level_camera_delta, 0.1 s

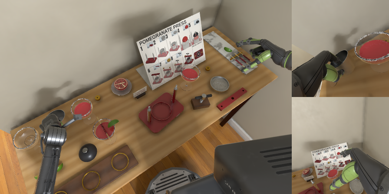R 369 547 495, -75 65 14, 2 -19 98, 96, tips 15 -12 123, 23 106 124, 6 106 125, -10 40 66, -22 39 60. L -418 794 303, -12 99 11, 69 16 -71, 0, tips 15 -41 122, 23 -52 125, 7 -54 125, -10 -42 56, -22 -42 51. Base. Camera 915, -2 87 50, 100 2 0

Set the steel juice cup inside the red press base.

R500500500t500500500i499500500m500500500r500500500l500500500 L505449501501504500501t505470483i496518491m498517489r500500500l501501500 B500500500
